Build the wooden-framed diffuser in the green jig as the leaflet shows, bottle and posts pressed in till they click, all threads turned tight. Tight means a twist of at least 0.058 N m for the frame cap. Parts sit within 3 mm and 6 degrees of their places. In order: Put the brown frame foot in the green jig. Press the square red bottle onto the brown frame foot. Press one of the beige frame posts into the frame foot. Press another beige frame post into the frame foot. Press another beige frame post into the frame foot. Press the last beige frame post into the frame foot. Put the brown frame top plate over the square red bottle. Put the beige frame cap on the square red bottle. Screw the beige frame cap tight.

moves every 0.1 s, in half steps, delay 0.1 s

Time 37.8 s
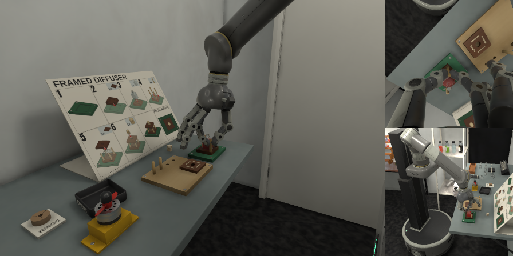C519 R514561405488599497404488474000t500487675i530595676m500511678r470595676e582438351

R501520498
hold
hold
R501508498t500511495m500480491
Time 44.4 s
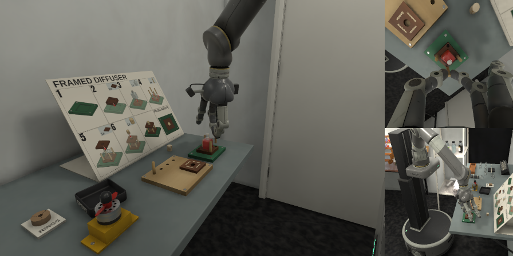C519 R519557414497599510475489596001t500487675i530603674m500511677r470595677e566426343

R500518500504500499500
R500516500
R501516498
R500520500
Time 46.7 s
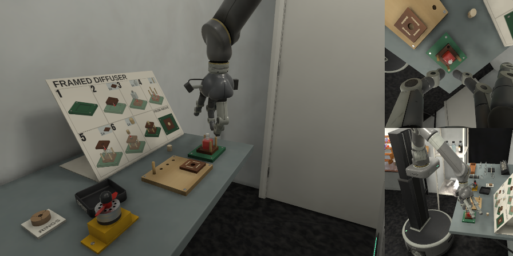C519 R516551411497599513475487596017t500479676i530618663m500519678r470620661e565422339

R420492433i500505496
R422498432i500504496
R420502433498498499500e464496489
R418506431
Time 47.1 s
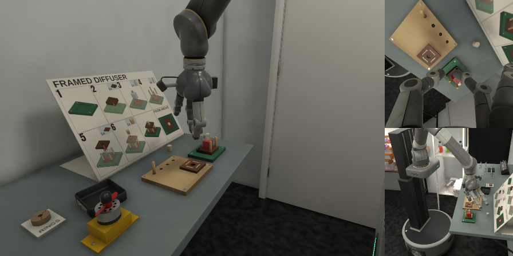C519 R499549396497599512475488596018t500479676i530623659m500520678r470625657e555418334

R420512433497500501500
R420518433
R426528438
R450542457
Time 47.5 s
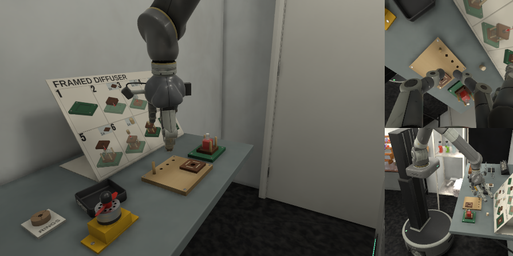C519 R480552381497599511475489596018t500479676i530625657m500520678r470625657e545419332

R474552478
R490544492
R499530497
R501514498
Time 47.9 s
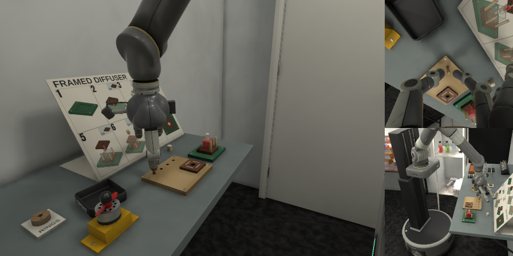C519 R473562375497599511474489596018t500478676i530625657m500520678r470625657e537423334

hold
R501500503
hold
R500500500498500499500
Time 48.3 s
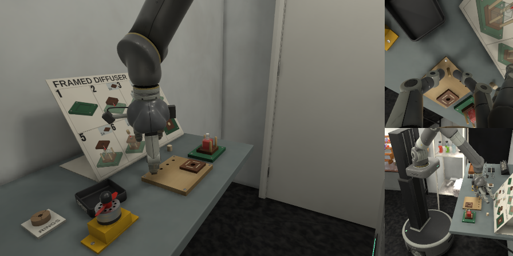C519 R473564375497599511474489596018t500478676i530625657m500520678r470625657e536424335

hold
hold
Rt500503500m500496500e507502505
R501500503t500504500m500495500
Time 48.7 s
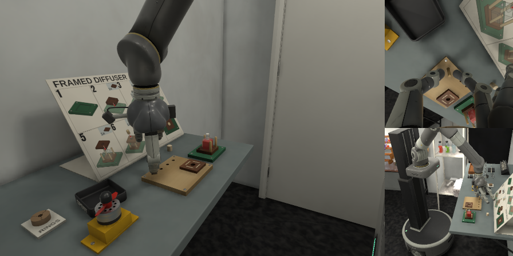C519 R473564375497599510474490596018t500478676i530625657m500520678r470625657e536424335

Rt500504500m500495500
Rt500504500m500495500
Rt500504500m500495500
Rt500504500m500495500
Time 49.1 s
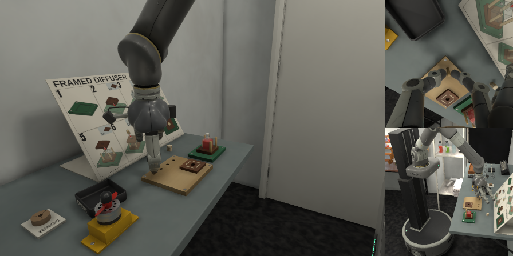C519 R473564375497599510474490596008t500483676i530625657m500514678r470625657e537425336

Rt500499500m500499499
R500496500t500508497i500497503m500486494r500498501
R500486500t500516492i500493506m500473486r500495504
R502476501t500523488i500493506m500466480r500493506
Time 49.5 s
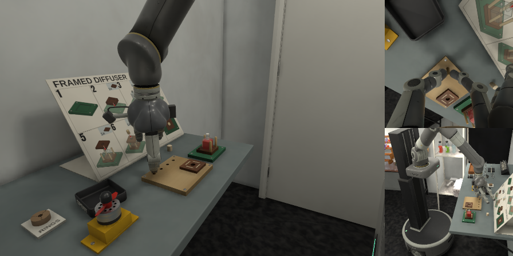C519 R473563375497599510474490596004t500484676i530624657m500511678r470624658e537425336

R511468510i500492506r500492506
R525464526t500523489i500492506m500467480r500492506
R541468546t500522489i500492506r500492506
R553476561i500492505r500492505
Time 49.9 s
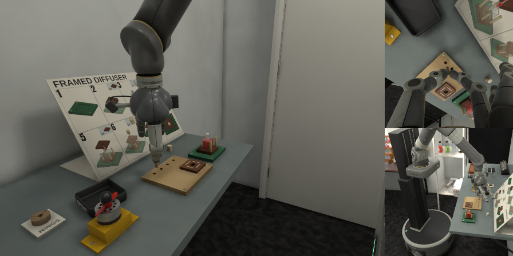C519 R476557378497599510474490596001t500486675i530615665m500510677r470614665e541421334

R561484568i500492505m500466480r500492505
R565490569i500492505r500492505
R563496569i500492505r500492505e541512523
R562500571e540516525
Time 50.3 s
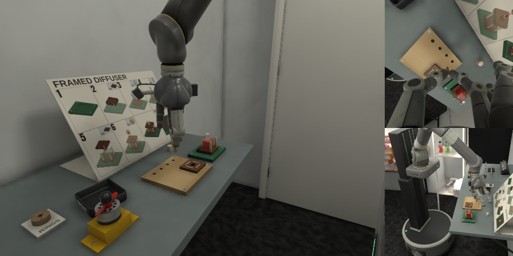C519 R489553392497599510474490596001t500486675i530605671m500510677r470605671e550421336

R560506566502502501500e533516522
R550510556e526518522
R537512541
R523514525
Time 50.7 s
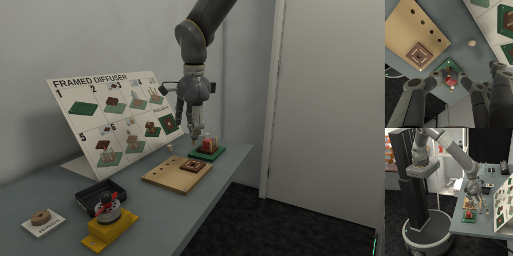C519 R501554406497599510475489596001t500486675i530599675m500510677r470599675e557425342

R511510510
hold
hold
hold
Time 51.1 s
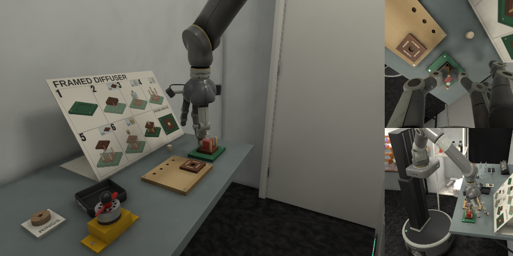C519 R505556410497599510475489596001t500486675i530599675m500510677r470599675e559427344

hold
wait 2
R499508502
R499518502
R499522502
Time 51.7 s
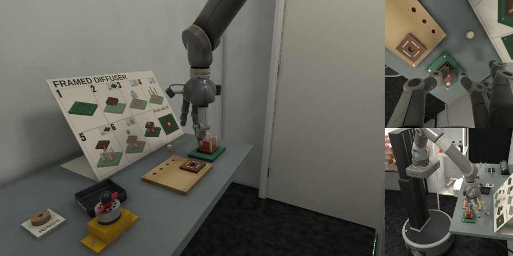C519 R505556410497599511475489596001t500486675i530599675m500510677r470599675e558427344

R500520500
R500516500
R500516500
R500518500
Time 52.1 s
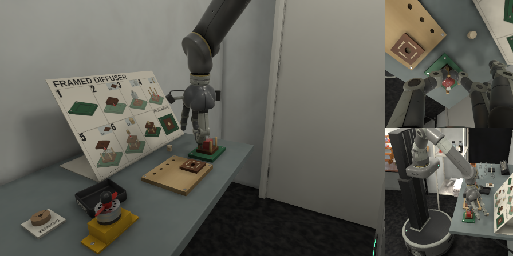C519 R504560410497599510475489596001t500486674i530599675m500510677r470599675e558429346

R500520500
R503518499
hold
R501508498
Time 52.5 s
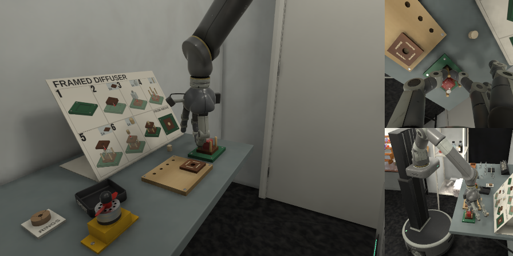C519 R504562410497599511475489596000t500487674i530599675m500510677r470599675e557430346

R500506500
R500502500
hold
R501502498
hold
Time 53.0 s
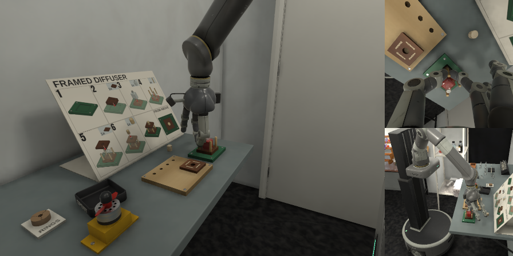C519 R505562410497599511475489596000t500486674i530599675m500510677r470599675e557430346

hold
Rt500517492m500471484r500500499
Rt500508499i500503498m500481492r500504497
Rt500478509i500512492m500515506r500513492
R500502500498500499500t500442508i500520487m500557507r500516490
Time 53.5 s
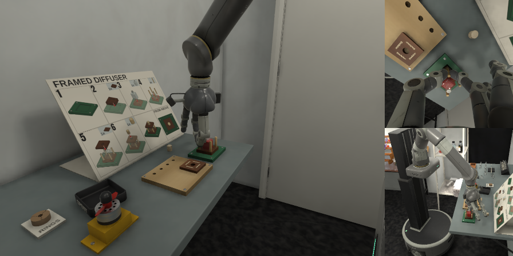C519 R505562410497599511475489596001t500486675i530600675m500510677r470599674e557430346

Rt500431501i500521485m500572502r500516489
Rt500450497i500514489m500553497r500515489
Rt500467492m500533492
Rt500482494i500505496
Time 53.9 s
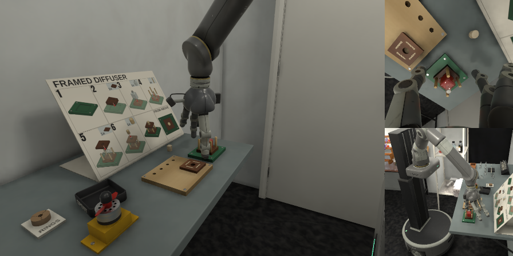C519 R505562410497599510475490596126t500425682i530621660m500574683r470619661e557430347

Rt500490496r500501499
Rt500499498i500502498m500498499
R500494500t500509499m500489500
R500490500m500489500
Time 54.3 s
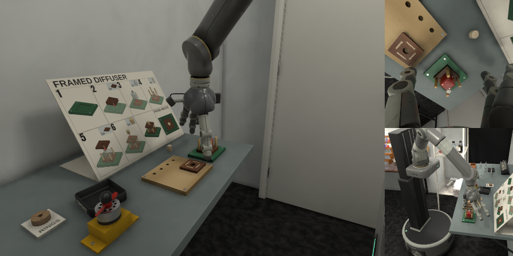C519 R505562410497599510475490596152t500410677i530625657m500588678r470623658e557430347

R500486500t500510499m500489500
R499484497t500508499m500490499
R497486490500494500500t500507499m500489499
R496490482498486499500t500506500m500489500
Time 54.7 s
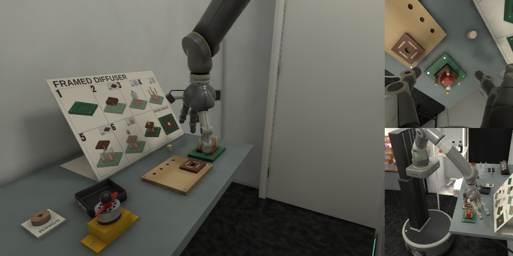C519 R504559410497599510475490596127t500423676i530624657m500573678r470623659e558429345

R495494473496478499500t500507500m500488500
R495496466496474499500t500508500m500487500
R494498462496472499500t500509500m500488500
R491498459496470499500t500509500m500488499
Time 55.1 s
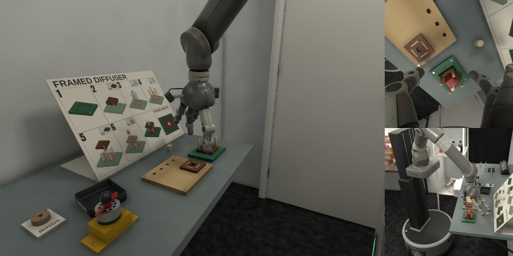C519 R503558404496600508460491591104t500430676i530624657m500558678r470623659e559427343

R490500456497470497500t500509500m500488493
R490502456497472497500t500509500m500489490e506496496
R490506456497472497500t500510500
R493508459496472499500t500510500
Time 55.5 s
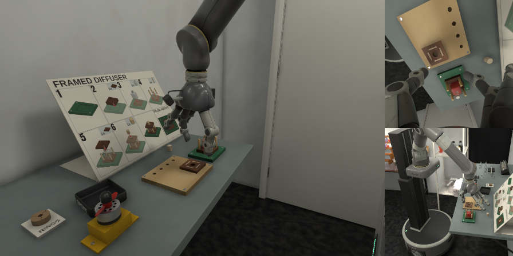C519 R501558395497600505440494580078t500440676i530624657m500541672r470623659e560425342

R492508463494472498500t500509498
R492510468495470496500t500511492
R493512476497470497500t500508494m500497499
R495512483499474497500t500508501i500496504m500488497r500499500
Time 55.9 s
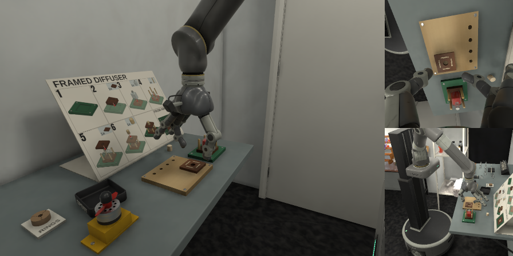C519 R500560386498600501423498564064t500452674i530624657m500539668r470623659e560425342

R498512489499480497500t500502496i500500499m500501500r500502498
R499510496499486497500t500504498i500499500m500498500r500502498
R500506500498492499500t500508496i500495504m500493498r500500499
Rt500499496i500502498m500503500r500504496
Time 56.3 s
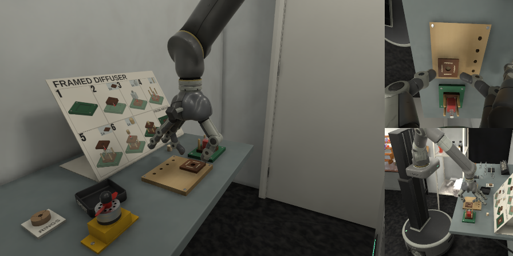C519 R499562384500600500414500551053t500459669i530622658m500535667r470620661e560426343

Ri500503498m500507501r500503497
Rr500507494
Rm500504501
Rr500505496
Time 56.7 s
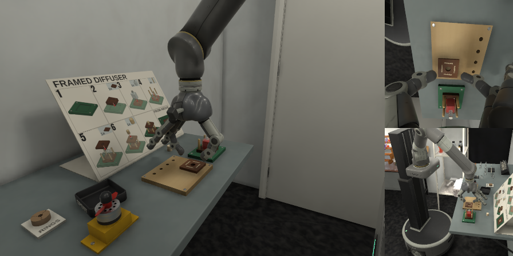C519 R499563384500600500413500550055t500460665i530625657m500538667r470619662e560427343

Rr500503497
hold
R500502500
R500510500
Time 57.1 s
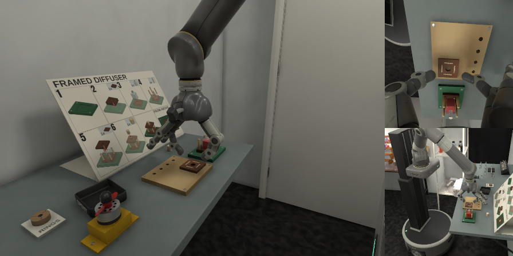C519 R499563384500600500413500550058t500458666i530625657m500539668r470624658e560427343

R501520498
R501528498
R500530500
R500524500
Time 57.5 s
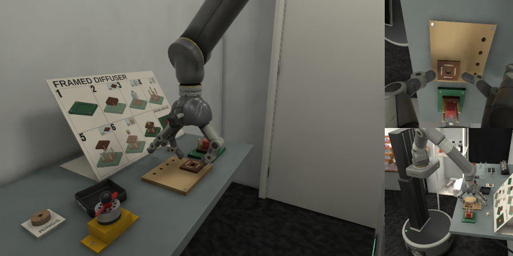C519 R499567383500600500413500550058t500458666i530625657m500539668r470624657e559429345

R500516500
R500508500
hold
hold
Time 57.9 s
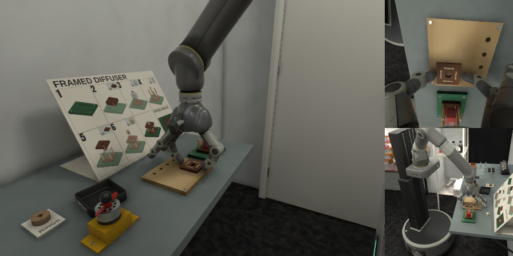C519 R499570383500600500413500550058t500459665i530625657m500539668r470624657e557430347

R500508500t500504495m500495493
R500512500t500505493
R499512502t500505494m500496494
R499510502t500502499m500501500
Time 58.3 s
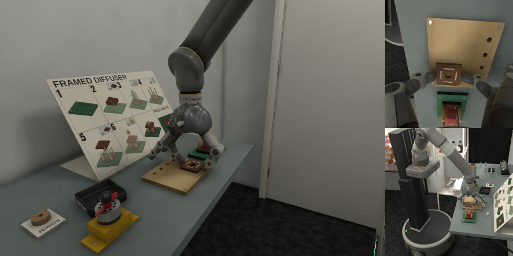C519 R499571383500600500413501550051t500461661i530625657m500535662r470624657e557431347

Rt500501505i500498502m500495500r500498502
R500506500i500497503r500496504
Rt500502502m500493497r500494505
Ri500497502r500497503
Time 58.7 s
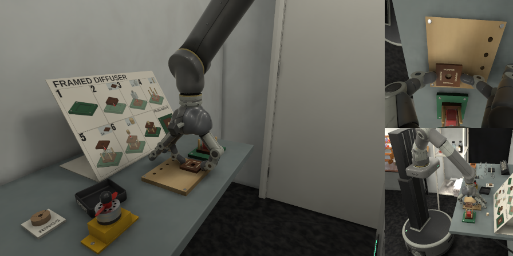C519 R499571383500600500413500550050t500462660i530623658m500535662r470623658e557431347

R497508501t500503499
R497504501i500499501r500498501e505504504
R498502499t500504500i500497503m500496499r500499500e508502503
R500500500r500499501e504500499
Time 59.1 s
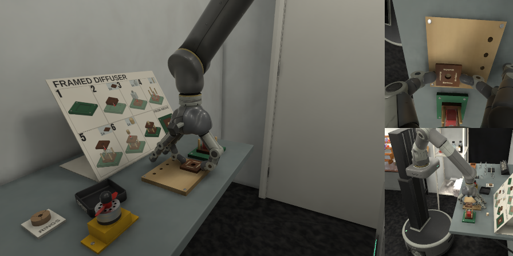C519 R499571384501600500413501550049t500461660i530621660m500533659r470619662e557432348

R500498500i500499500r500499501e503498499
R500498500e503498499
R502496501t500504498m500496500r500499500e501498498
R502496501r500499500e501496498
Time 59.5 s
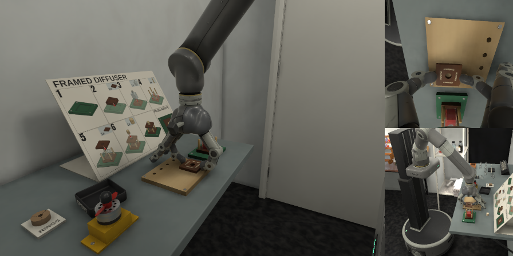C519 R499571383500600500413500550048t500462661i530616665m500533660r470617663e558431347

R500494500e503496499
R500492500t500503498m500495499e503496497
R500488500e504494495
R500484500t500504498i500505496m500493498r500499501e505492493
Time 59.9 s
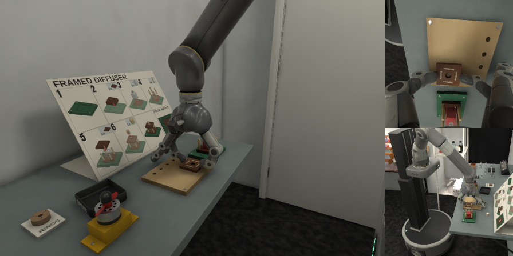C519 R499570384500600500413500550046t500463660i530614666m500533661r470616664e558430347

R498478499e504488489
R500472500t500505498i500504497m500491497r500498502e507486487
R502464505501488498500r500497502e515484488
R506458513500472500500t500506497i500502498m500490496r500497502
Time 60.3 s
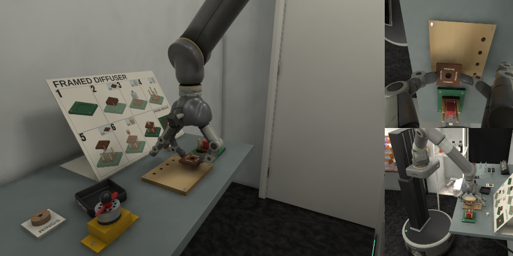C519 R499565384500600500413500550046t500463659i530616665m500533661r470615664e559428344

R509460522500454500500
R515466531500440500500t500507497i500499500m500488496r500498502
R516474538498434499500t500508497i500496503m500487495r500497502
R519482543498432499500i500493505m500486495r500497502
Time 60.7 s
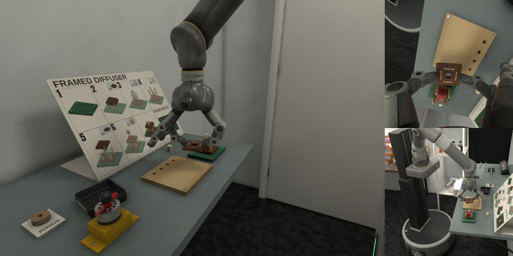C519 R501556388500600500402500518046t500463659i530617663m500533661r470612666e565426343

R519486543500432500500t500509497i500493505r500497502
R521488543500432500500t500509496m500485494r500498502
R520492545500432500500t500510496i500496502m500484494r500497502e525526519
R519496547503434499500e525528519
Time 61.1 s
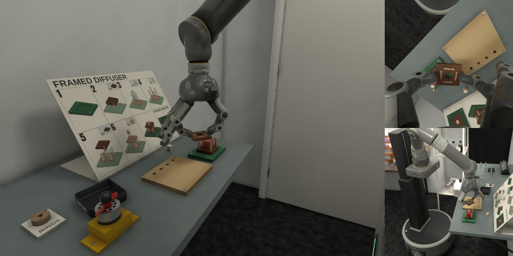C519 R505552398500600500406500466046t500463659i530610668m500533661r470609669e571430346

R520500545502434501500t500511496i500497502m500482493r500499500e519526517
R519502543500436500500t500511495i500497502r500498501e515526518
R516506538501448498500t500512495i500497502m500481492r500497501
R513510528501464498500
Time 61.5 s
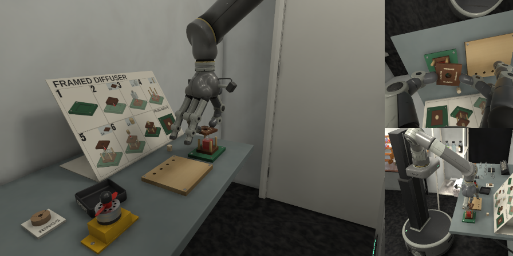C519 R510552408500600500435500424046t500463659i530606671m500533661r470606670e576436351

R508508513500482500500t500513494i500497501m500479491r500497502
hold
R499498502502500501500t500514494i500497502m500478490r500497502
hold
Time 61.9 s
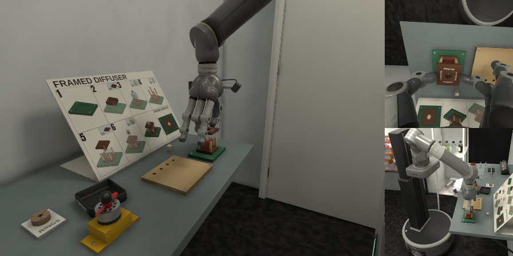C519 R512554412500600499449499414046t500463659i530602672m500533661r470603672e576439353

Rt500515494i500497502m500476490r500497501
Ri500497501m500476489r500497501
hold
Rt500516493i500497501m500474488r500497501
hold
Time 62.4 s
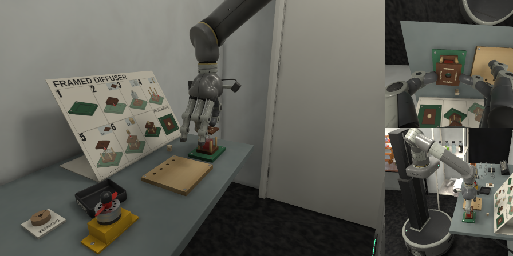C519 R512553412500600500449500414046t500463659i530597675m500532661r470597675e576439352

hold
R499510497501500498500t500517493i500498501r500498501
R499520497501498498500
R498524499501498498500
R500522500
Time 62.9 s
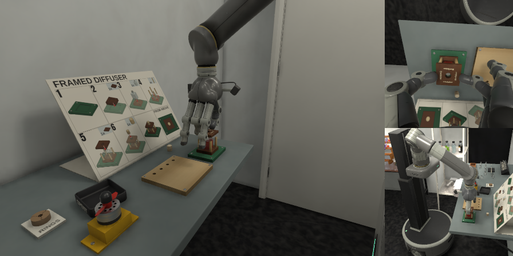C519 R512556412501600500450501413046t500463660i530596676m500532661r470595676e576440353

R500522500
R500520500
R500512500
hold
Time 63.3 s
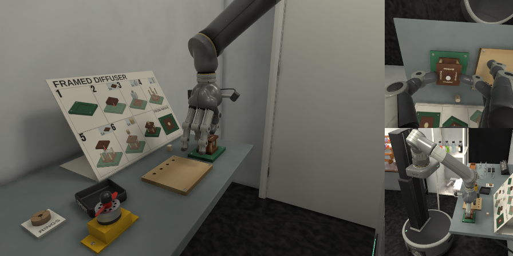C519 R512560412501600501450501413046t500463659i530595676m500533661r470595676e575442355

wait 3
R500504500
hold
hold
R500502500498500499500t500509497m500486495
Rt500500501m500499500
R500500500t500499502m500501500
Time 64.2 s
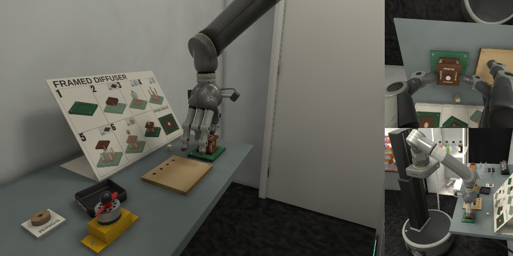C519 R512560412501600500450501413046t500463659i530595676m500532661r470595676e575442355

R500498500t500497505m500503500
R500496500t500496507m500505503
R500492500t500492509i500508496m500508509r500509496
R501482498t500495506i500518490m500506508r500516491
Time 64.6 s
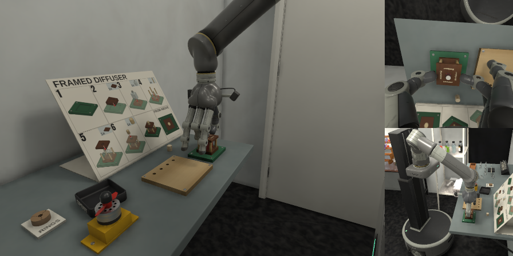C519 R512560412502600500450501413052t500460664i530595676m500535661r470595676e575442355

R496474501t500497502i500520488r500517490
R479476505t500501498i500518488m500500501r500516490
R457482508t500500498i500512491r500511492e476508508
R433492515t500503497i500508494r500510493e460522518
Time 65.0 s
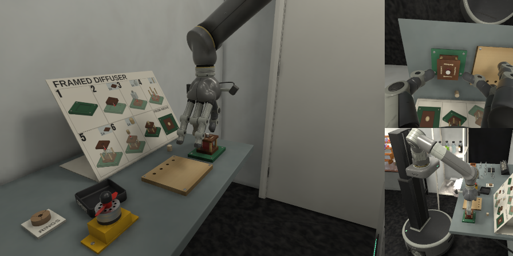C519 R510555412501600500450501413063t500455670i530616664m500541669r470613666e573440354

R417502519t500502498i500504496r500507494
R410514519r500505496
R412524520502500501500
R424534518501500503500i500501499r500504496
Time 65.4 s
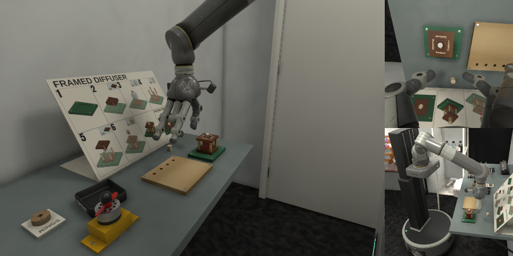C519 R493555416502600499450500413061t500457667i530623658m500541669r470622660e561447358

R440542513r500504497
R465542509
R483532505i500501500r500502498
R497516501
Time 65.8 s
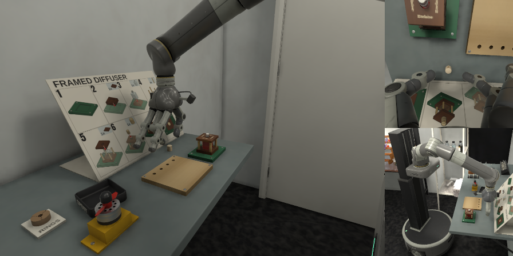C519 R479564419501600499450500413060t500458667i530624657m500541669r470624658e549457362

hold
R500500500
R500500500
hold
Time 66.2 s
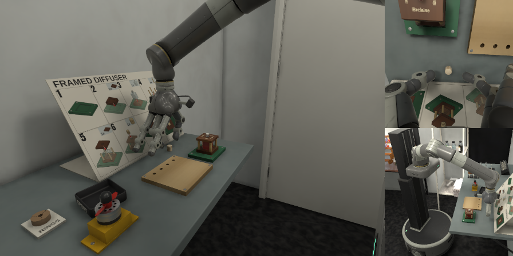C519 R479566419501600500450500413060t500458667i530625657m500541669r470625657e549458362

hold
hold
R500504500t500505495m500491491
R498510499t500512491m500488491
R498516499m500489493
